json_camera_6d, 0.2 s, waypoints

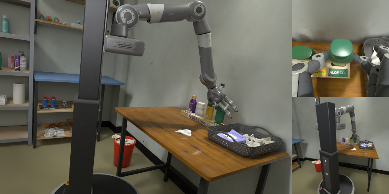R 520 81 1361, 47 73 49, 50 23 -83, 57, tips 0 -42 175, 30 95 176, 0 39 178, -30 95 177. Base. Camera 1162, 13 -97 -19
{"arm": {"position": [0.520, 0.081, 1.361], "rotation": [0.725, -0.638, 0.257, 0.499, 0.232, -0.835], "gripper": 0.057, "thumb": [0.000, -0.042, 0.175], "index": [0.030, 0.095, 0.176], "middle": [0.000, 0.039, 0.178], "ring": [-0.030, 0.095, 0.177]}, "base": [0.000, 0.000, 0.000]}

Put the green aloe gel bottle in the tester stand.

{"arm": {"position": [0.520, 0.081, 1.362], "rotation": [0.711, -0.651, 0.265, 0.521, 0.236, -0.820], "gripper": 0.043, "thumb": [0.000, -0.021, 0.171], "index": [0.030, 0.095, 0.176], "middle": [0.000, 0.009, 0.169], "ring": [-0.030, 0.094, 0.177]}, "base": [0.000, 0.000, 0.000]}
